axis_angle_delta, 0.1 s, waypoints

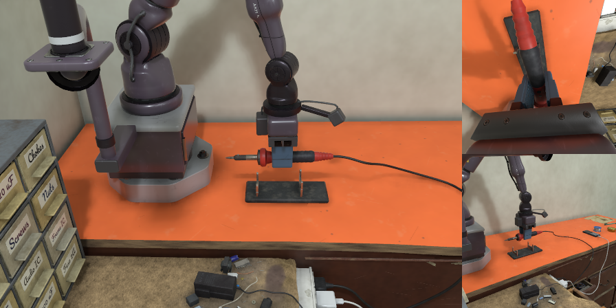R 269 -97 901, 1 0 -100, 1 -100 0, 22. Camera 241 -849 1363, -8 85 -52, 100 7 -4

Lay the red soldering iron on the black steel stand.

position: -1.3 1.6 -1.5; rotation: -0.21 -0.41 -0.89 0.9; gripper: 0.0
